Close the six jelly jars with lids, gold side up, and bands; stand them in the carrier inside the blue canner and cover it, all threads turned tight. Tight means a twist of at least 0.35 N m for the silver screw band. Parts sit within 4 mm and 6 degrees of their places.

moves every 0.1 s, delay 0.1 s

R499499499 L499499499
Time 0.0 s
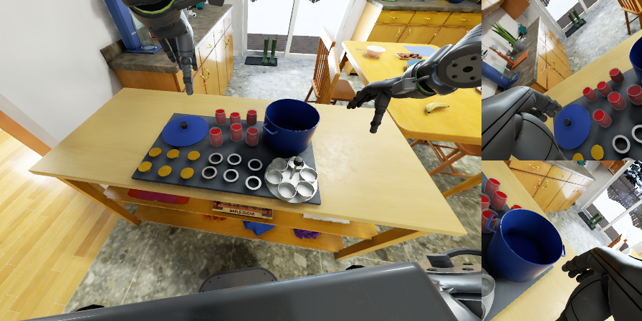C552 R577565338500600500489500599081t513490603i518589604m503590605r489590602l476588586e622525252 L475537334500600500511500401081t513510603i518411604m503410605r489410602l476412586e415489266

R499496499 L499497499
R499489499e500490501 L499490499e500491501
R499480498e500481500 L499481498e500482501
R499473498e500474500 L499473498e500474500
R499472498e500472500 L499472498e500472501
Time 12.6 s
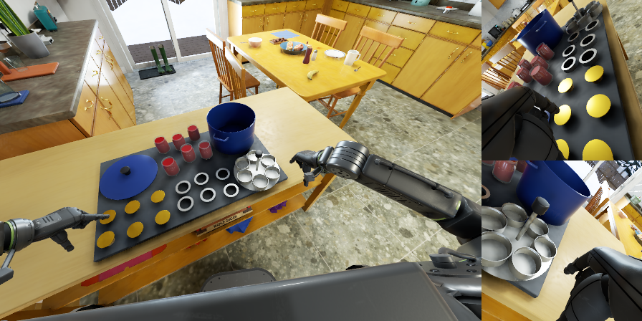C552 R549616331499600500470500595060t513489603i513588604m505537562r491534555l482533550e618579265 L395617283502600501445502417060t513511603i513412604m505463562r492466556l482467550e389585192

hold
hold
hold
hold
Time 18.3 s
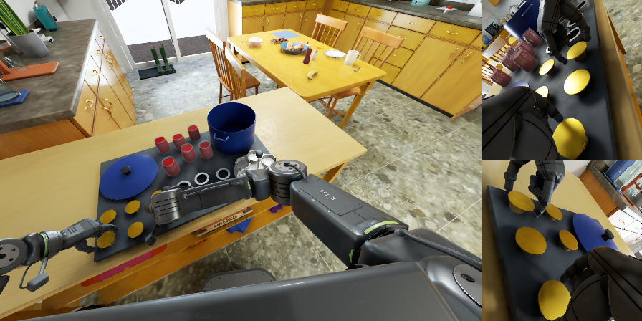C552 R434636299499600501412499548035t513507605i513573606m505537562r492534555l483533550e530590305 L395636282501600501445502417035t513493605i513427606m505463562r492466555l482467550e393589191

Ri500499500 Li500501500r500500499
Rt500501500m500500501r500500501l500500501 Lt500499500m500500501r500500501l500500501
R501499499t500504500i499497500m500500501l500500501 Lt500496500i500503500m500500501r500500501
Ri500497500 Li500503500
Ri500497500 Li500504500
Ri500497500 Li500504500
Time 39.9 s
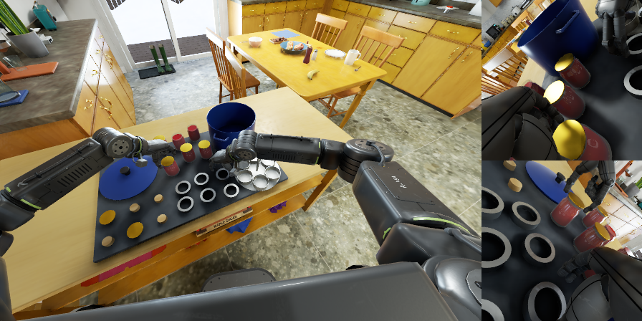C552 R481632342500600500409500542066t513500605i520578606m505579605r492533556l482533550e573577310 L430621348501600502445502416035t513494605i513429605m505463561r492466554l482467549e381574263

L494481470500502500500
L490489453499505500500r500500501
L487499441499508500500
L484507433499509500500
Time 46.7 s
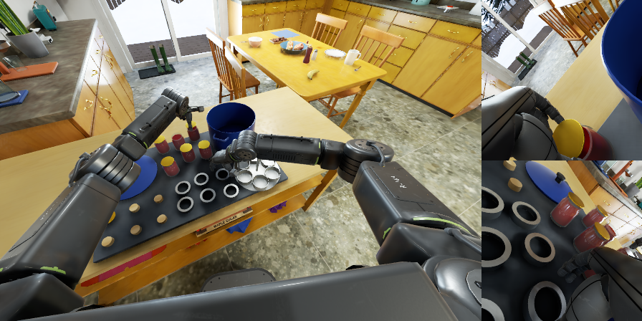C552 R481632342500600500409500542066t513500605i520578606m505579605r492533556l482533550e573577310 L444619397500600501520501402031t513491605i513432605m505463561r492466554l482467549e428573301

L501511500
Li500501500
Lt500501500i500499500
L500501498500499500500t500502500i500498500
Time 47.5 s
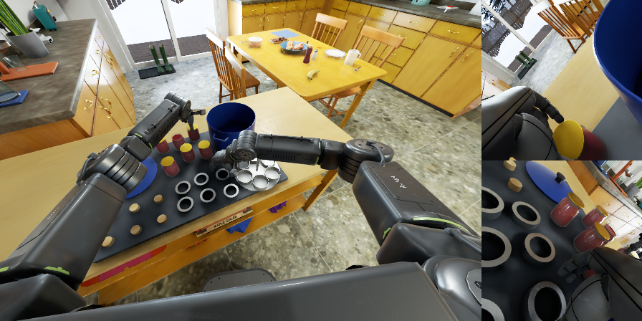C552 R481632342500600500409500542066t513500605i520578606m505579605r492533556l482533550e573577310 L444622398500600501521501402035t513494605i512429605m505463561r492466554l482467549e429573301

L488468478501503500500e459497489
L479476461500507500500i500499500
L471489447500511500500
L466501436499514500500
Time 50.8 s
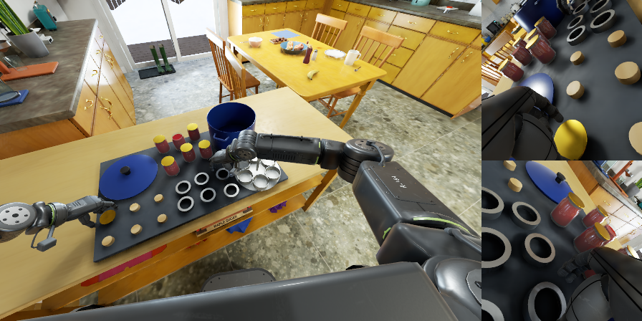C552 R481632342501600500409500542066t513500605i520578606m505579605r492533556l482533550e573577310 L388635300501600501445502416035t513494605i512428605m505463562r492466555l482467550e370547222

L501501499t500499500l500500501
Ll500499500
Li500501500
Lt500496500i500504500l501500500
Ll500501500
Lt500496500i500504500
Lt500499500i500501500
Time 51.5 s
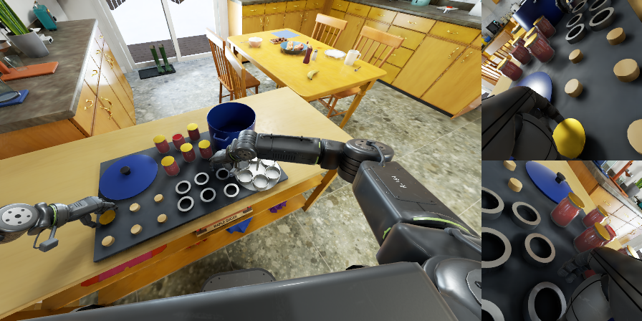C552 R481632342501600500409500542066t513500605i520578606m505579605r492533556l482533550e573577310 L388636300501600501445502416031t513491605i512432606m505463562r492466555l482467550e370547222

Ll500500499
Lm500500499
Li500502500r500500499
L501498499
L502492500
L503485504
L510477517i500501500
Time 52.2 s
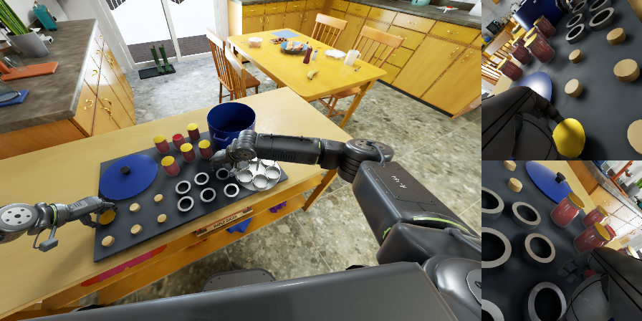C552 R481632342501600500409500542066t513500605i520578606m505579605r492533556l482533550e573577310 L388635300501600501445502416031t513491605i512432606m505463561r492466554l482467549e370547222

L517472532
L525474548
L530478559
L533483565
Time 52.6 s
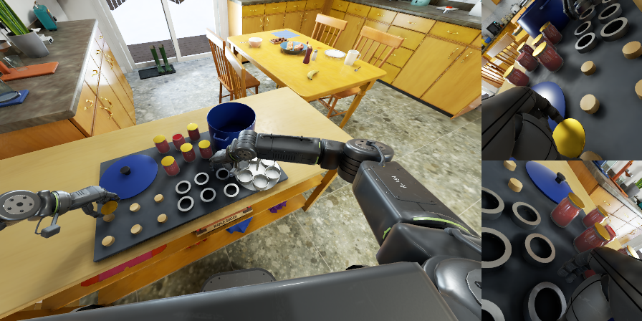C552 R481632343501600500409500542066t513500605i520578606m505579605r492533556l482533550e573577311 L393628310501600501445501417031t513491605i512432606m505463561r492466554l482467549e369552227

L535485568e507546552
L536486568e512542558
L536486568501500501500
L536487569
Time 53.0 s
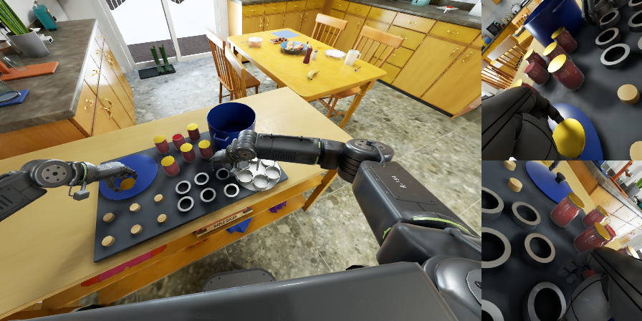C552 R481632342501600500409500542066t513500605i520578606m505579605r492533556l482533550e573577310 L403624330501600500445501416031t513491605i512432606m505463561r492466554l482467549e372566243

L536487569
L537487569
L537486568
L537486568
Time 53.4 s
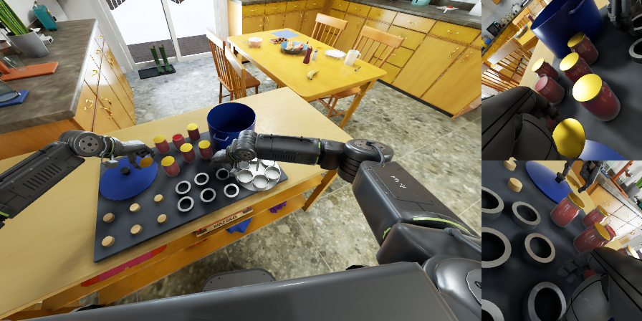C552 R481632342501600500409500542066t513500605i520578606m505579605r492533556l482533550e573577310 L414620351501600501445501416031t513491605i512432606m505463561r492466554l482467549e381574263

L537487567
L536490566
L533494561
L526501547
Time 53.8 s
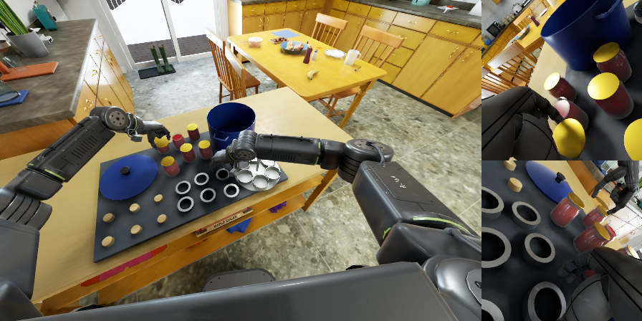C552 R481632342501600500409500542066t513500605i520578606m505579605r492533556l482533550e573577310 L424617372501600500445501416031t513491605i512432606m505463561r492466554l482467549e396575283

L518507531
L510508515
L504506506
hold
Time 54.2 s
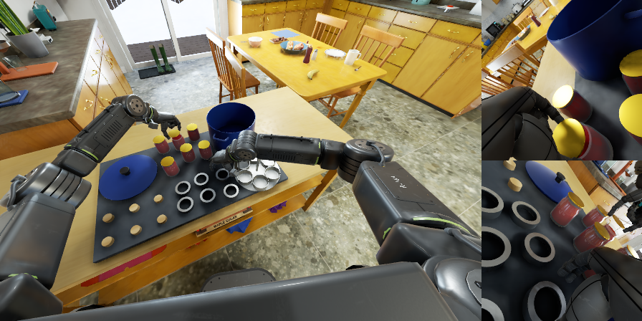C552 R481632342500600500409500542066t513500605i520578606m505579605r492533556l482533550e573577310 L430618382501600501445501417031t513491605i512432606m505463561r492466554l482467549e405574290

hold
hold
hold
L501504499
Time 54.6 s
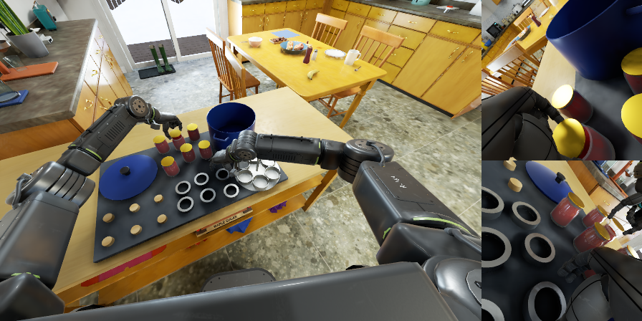C552 R481632342500600500409500542066t513500605i520578606m505579605r492533556l482533550e573577310 L430619383501600501445501417031t513491605i512432606m505463561r492466554l482467549e405574290

L502508500
L502510500
L502510499
Li500501500
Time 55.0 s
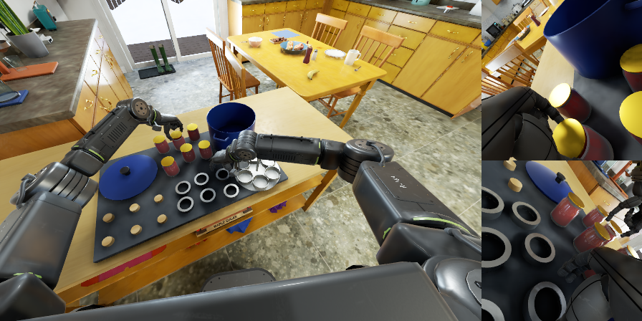C552 R481632342500600500409500542066t513500605i520578606m505579605r492533556l482533550e573577310 L430622383501600501445501417031t513491605i512432606m505463561r492466554l482467549e406575290

Lt500501500i500499500
L500501499500499500500t500502500i500498500
L500499499t500503500i500497500
L501493499t500503500i500497500e499493502
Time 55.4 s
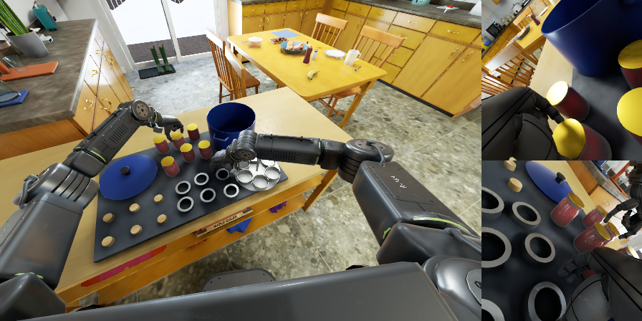C552 R481632342500600500409500542066t513500605i520578606m505579605r492533556l482533550e573577310 L430623383501600501445501416033t513493605i512430606m505463561r492466554l482467549e407576290

L501485499t500502500i500497500m500500501r500500501e498491502
L501479499l500500501
L500478498i500498500
L501483498
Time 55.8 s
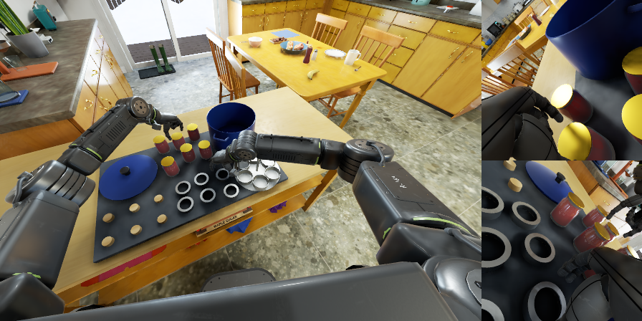C552 R481632342500600500409500542066t513500605i520578606m505579605r492533556l482533550e573577310 L430618383501600501446501416036t513494605i512428606m505463562r492466555l482468550e405573290

hold
hold
hold
hold
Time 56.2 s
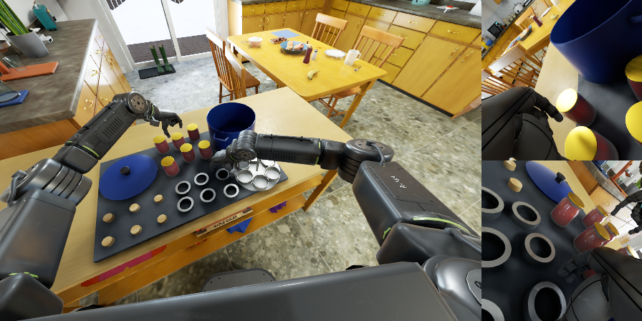C552 R481632342500600500409500542066t513500605i520578606m505579605r492533556l482533550e573577310 L430616383501600501446501416037t513495605i512427606m505463562r492466555l482467550e405572290

hold
hold
hold
L500499498
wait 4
Lt500502500i501498500m500500504
Lt500507500i503492500m499497519
Lt500512500i505489500m499478537
Lt500514499i505487499m500456539
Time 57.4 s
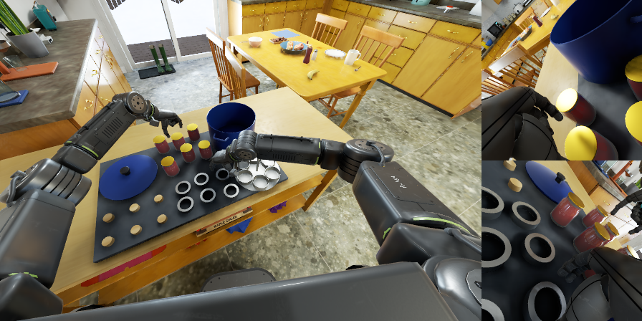C552 R481632342500600500409500542066t513500605i520578606m505579605r492533556l482533550e573577310 L430616383501600501446501416043t512498605i514422606m505463573r492466555l482467550e404572290

Li505491498m501452524
Li503495499m501465508
Lm501483500
hold
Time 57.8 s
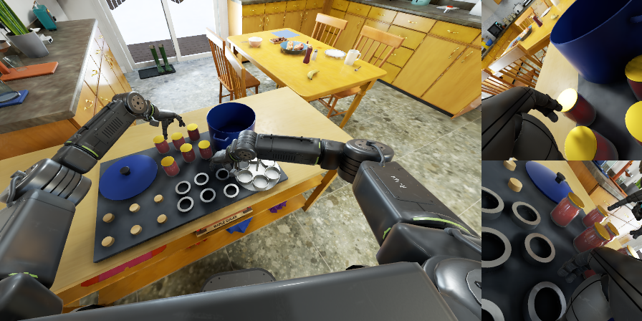C552 R481632342500600500409500542066t513500605i520578606m505579605r492533556l482533550e573577310 L430616383501600501446501416081t513510603i519411604m505414606r492466555l482467550e404572290

hold
hold
L500499492501499499500t500493501i500505501m500503499
L498498485501496497500t500491501i500508501m500508499
L497498478502491492500m500510500
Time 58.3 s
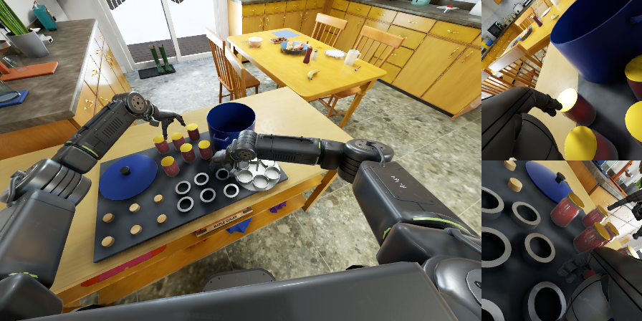C552 R481632342500600500409500542066t513500605i520578606m505579605r492533556l482533550e573577310 L430616382501600501446502416081t513507604i520413605m505412605r492466555l482467550e402573289

L496499475502486488500t500495500i500506500m500506500
L495499475503482485500i500501500m500501500
L495500476503480484500t500497500i500502500m500501500l500500499
L496500478503480483500t500500501m500502500l501500500
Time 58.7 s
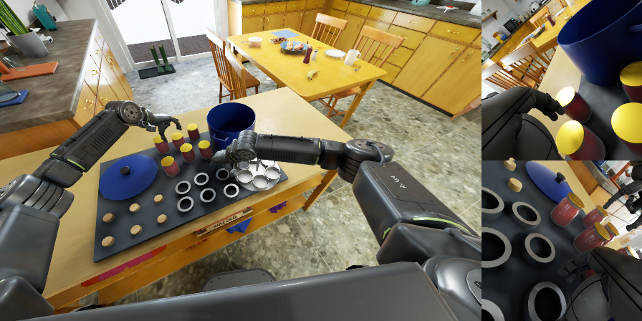C552 R481632342500600500409500542066t513500605i520578606m505579605r492533556l482533550e573577310 L429615375512599505460510409068t513500604i520420605m505419605r492466555l482467550e394576279

L497500478503480483500t500501500
L497500478503480483500t500501500
L497500478503480483500
L497500478503480483500
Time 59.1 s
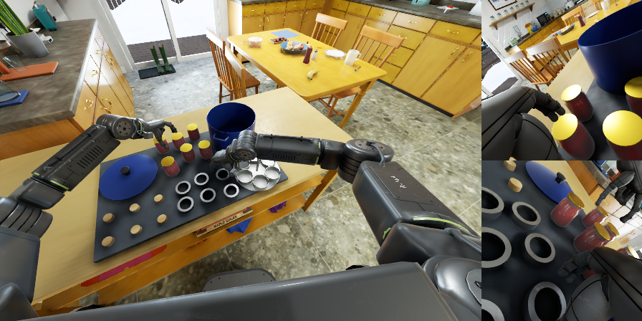C552 R481632342500600500409500542066t513500605i520578606m505579605r492533556l482533550e573577310 L428615369528595513483518403067t513500605i520421605m505421605r492466555l483468550e387579269

L497500479503480482500
L498500479503480482500
L498500479503480483500
L498500478504479483500
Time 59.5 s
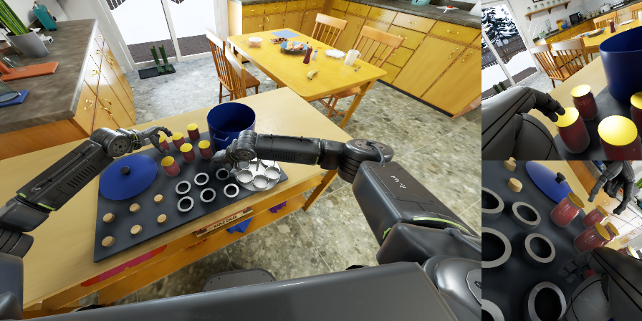C552 R481632342500600500409500542066t513500605i520578606m505579605r492533556l482533550e573577310 L427616364541588523507522403067t513500604i520421605m505421605r492466555l483468550e383582259

L498500478504479483500
L497500478504479483500e497514471
L498500478503480483500e500517472
L498501478503480483500
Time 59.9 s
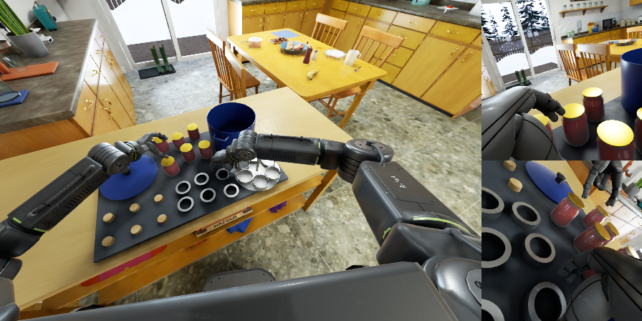C552 R481632342500600500409500542066t513500605i520578606m505579605r492533556l482533550e573577310 L426615358549579536533522408067t513500604i520421605m505421605r492466555l483468550e382587250

L499501478503480483500
L498501479503479483500
L498501479503479483500
L498502479504479483500
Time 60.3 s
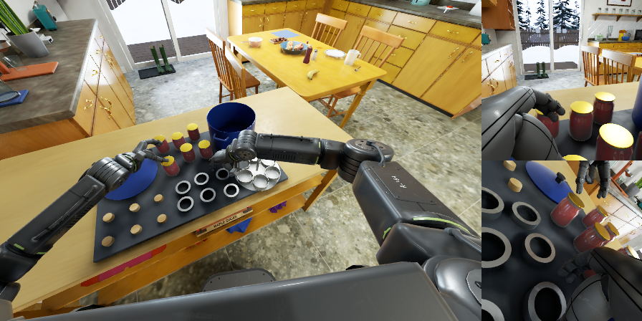C552 R481632342500600500409500542066t513500605i520578606m505579605r492533556l482533550e573577310 L426615352553569549555516418067t513500604i520421605m505421605r492466555l483468550e384594241

L499502478504479483500
L498504477504479483500
L498506477503480484500
L498510479502483487500
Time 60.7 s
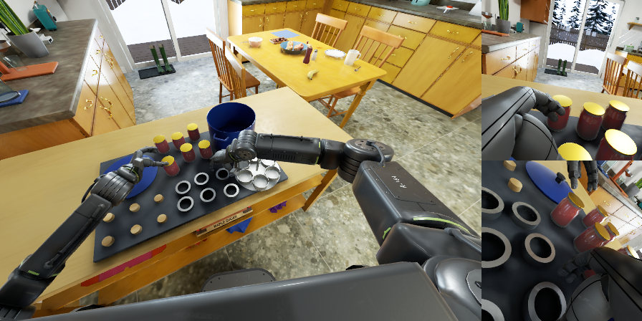C552 R481632342500600500409500542066t513500605i520578606m505579605r492533556l482533550e573577310 L425616346553557563573507433067t513500604i520421605m505421605r492466555l483468550e391604232

L499512482502488490500
L500510488
hold
hold
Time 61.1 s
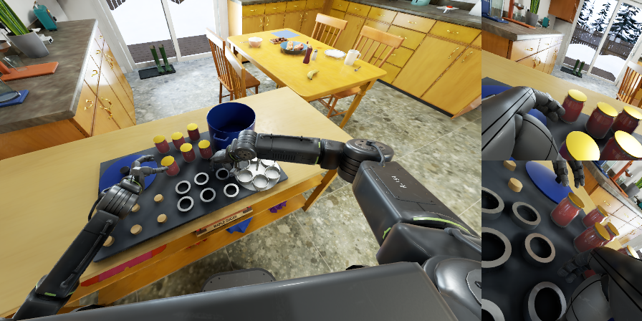C552 R481632342500600500409500542066t513500605i520578606m505579605r492533556l482533550e573577310 L424619341550550571582500443067t513500604i520421605m505421605r492466555l483468550e397609226

L501501498500499500500
hold
hold
hold
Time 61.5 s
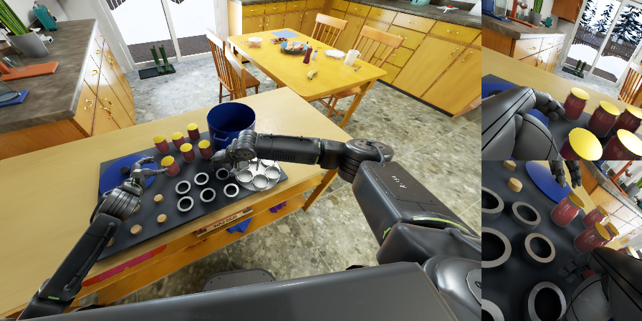C552 R481632342500600500409500542066t513500605i520578606m505579605r492533556l482533550e573577310 L424620341549550571582500443067t513500604i520421605m505421605r492466555l483468550e398610225

R501505499 L502503501
R502511499t500502500i500499500m500497500 L503508504
R502516499t500508500i500493500m500492500e498505498 L507518509e510507509
R501516499t500505500i500498500m500496500e498505498 L510526514
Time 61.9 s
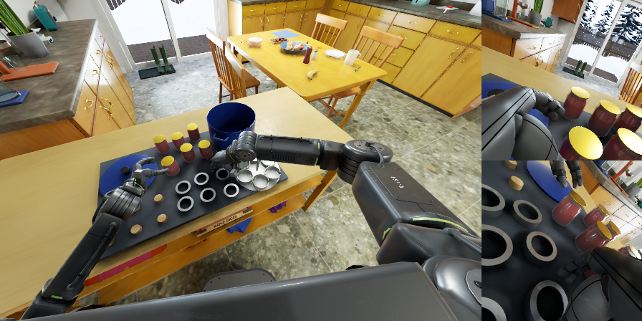C552 R482634342501600500409500542061t513502605i520577606m505576605r492533556l482533550e573578310 L425622342549550571582500443067t513500604i520421605m505421605r492466555l483468550e399611226

R501511499t500506500i500498500m500498500r500501499l500500499e498503499 L512531516
Rt500501500m500498500r500501500l501500500e499502499 L512530515t500497500i500503500m500503500
R501502499t500504500i500497500m500495500l500500501 L509524512t500491500i500509500m500509500
Rt500504500 L507517508t500497500i500502500m500502500
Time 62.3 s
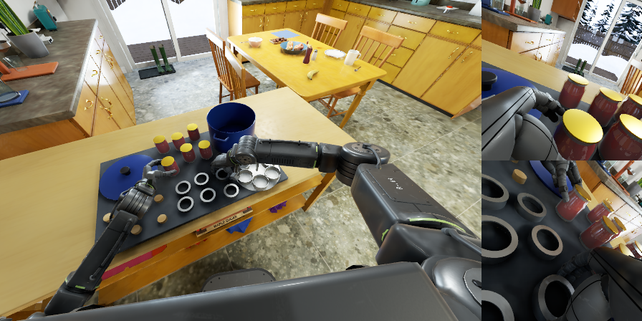C552 R482638342500600500409500542054t513507605i520574606m505573606r492534555l483533550e572579310 L428631347549550571582500443061t513497605i519424605m505424605r492466555l483468550e405615230

Rt500499500i500497500m501500500 L504510504t500490500i500505500m500505500r500500499l500500499
Ri500497500 Lt500497500i500503500m500503500r500500501l500499500
Ri500497500l500500499 Lt500496500i500505500m500505500
Ri500496500 Lt500499500i500501500m500501500r500500501l500500501
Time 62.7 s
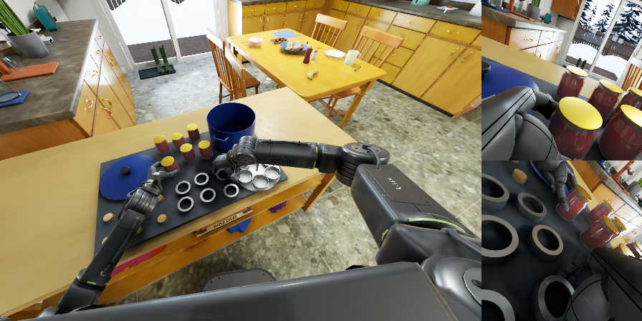C552 R482638342500600500409500542054t513505605i520571606m506573606r492534556l482533551e572580310 L429634348549550571582500443051t513492605i520429605m505429605r492466555l482467550e406616231

Rt500506500i500499500m500497500 Lt500490499i500504500m500504499r500500499l500500499
Rt501516499i500495500m499493499r500500498l500500498 Lt500480498i500508500m500508499r500500497l500500498
Rt501524497i499491499m499489498l501500498 Lt501477496i499510499m500510498
Ri499490499m499489498r500500497 Li499510499l501500498
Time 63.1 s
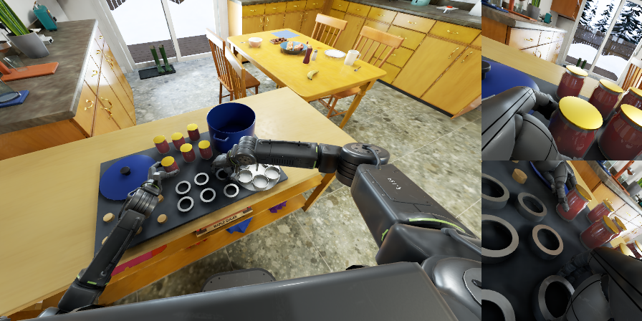C552 R482638342500600500409500542050t513508605i520571606m505572605r492534554l482533549e572580310 L429634348549550571582500443048t513490605i520430605m506429605r492466553l482467548e406616231

Rt501523496i499487498m500487497l501501498 Lt501477496i499513499m499513498r500500498l501500498
Rm500486497r500500498 Lr500500498
Rr500500498l500500498 L500499500t501479496i499512499m499512498r500500498l500500498
Rt501524496m500487498r499500498l500500498 L500500500t500481497i500510499m500510498r500500498l500500498
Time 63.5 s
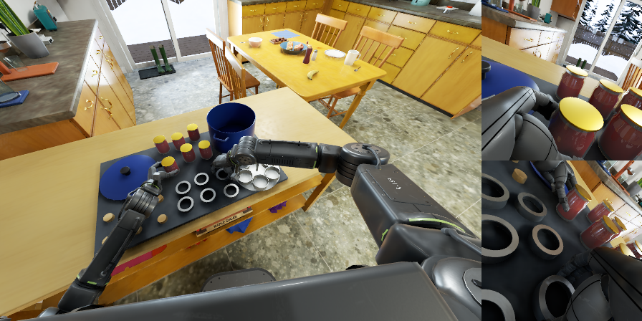C552 R482638342500600500409500542049t513508604i520569605m505570605r492534552l483534547e572580310 L429634348549550571582500443047t513490605i520431605m505430605r492466551l483467546e406616231

Lt500483498i500508500m500508499r500500498
Rt501524496i499489499m500488498r500500498l500500498 L500500500t500485498i500507499m500507499r500500498l500500498
Lt500487498i499506499m500506499r500500498
Rt501522497i499490499m500489498r500501498l500501498 Ll500499499
Rr500501498 Lt500486498m500507499r499499499
Rt501521497i499491499 Lt500483498i500508500m499508499
R500496499t501520497m500490498l500501499 Lt500481498i500509500m499509499l500499499
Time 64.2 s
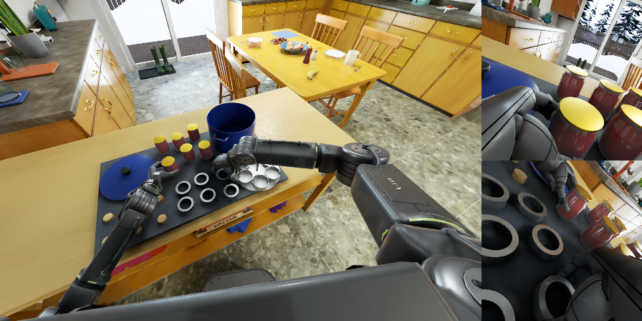C552 R482638342500600500409500542050t513508605i520569605m505570605r492535548l482534543e572580310 L429634348549550571582500443048t513491604i520430605m506430605r492466548l482466544e406616231

R500490498r500501499 Lt500481497r500499499
R501482497500496501500
R501474495500490501500 Lr500499499
R501471494500483500500t501522497i499490499m500489498 L501497499t500482497i499508499r500499499
